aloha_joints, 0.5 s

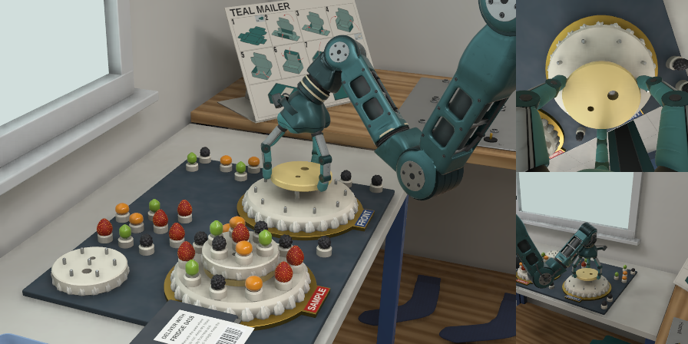R joints 15 17 116 33 -104 143, 474 -45 95, 0 0 -100, -78 -63 0, 113, tips 0 -66 153, 56 32 153, -56 32 153. Torso joints 704. Base. Camera -253 1100 684, 54 -74 -40, -81 -59 1
[0.260, 0.302, 2.022, 0.568, -1.818, 2.490, 0.77, 0.000, -0.066, 0.153, 0.056, 0.032, 0.153, -0.056, 0.032, 0.153, 0.704, 0.000, 0.000, 0.000]

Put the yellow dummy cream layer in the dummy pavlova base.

[0.260, 0.280, 1.998, 0.562, -1.779, 2.464, 0.67, 0.000, -0.051, 0.153, 0.036, 0.021, 0.152, -0.036, 0.021, 0.152, 0.704, 0.000, 0.000, 0.000]
